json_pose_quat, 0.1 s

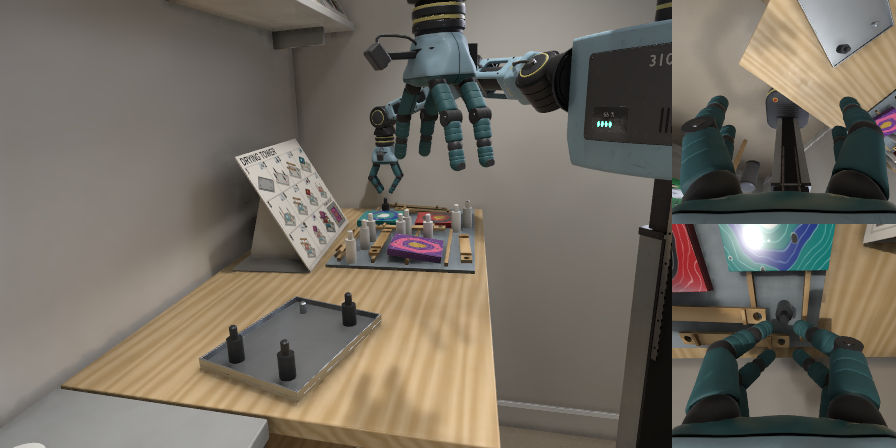R 181 -776 91, 0 0 -100, 81 -59 0, 19, tips 18 -18 131, 19 17 131, -19 18 131, -19 -18 131. L 497 40 303, 0 0 -100, 0 -100 0, 112, tips 19 66 131, 19 -66 131, -19 -66 131, -19 66 131. Base. Camera 803 528 372, -31 -91 -26, -94 34 -6
{"right": {"position": [0.181, -0.776, 0.091], "rotation": [0.001, 0.890, 0.455, -0.001], "gripper": 0.019, "thumb": [0.018, -0.018, 0.131], "index": [0.019, 0.017, 0.131], "middle": [-0.019, 0.018, 0.131], "ring": [-0.019, -0.018, 0.131]}, "left": {"position": [0.497, 0.040, 0.303], "rotation": [0.001, -1.000, 0.000, 0.001], "gripper": 0.112, "thumb": [0.019, 0.066, 0.131], "index": [0.019, -0.066, 0.131], "middle": [-0.019, -0.066, 0.131], "ring": [-0.019, 0.066, 0.131]}, "base": [0.000, 0.000, 0.000]}

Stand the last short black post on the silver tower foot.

{"right": {"position": [0.181, -0.777, 0.066], "rotation": [0.001, 0.890, 0.455, -0.002], "gripper": 0.020, "index": [0.019, 0.018, 0.131]}, "left": {"position": [0.498, 0.040, 0.303]}}
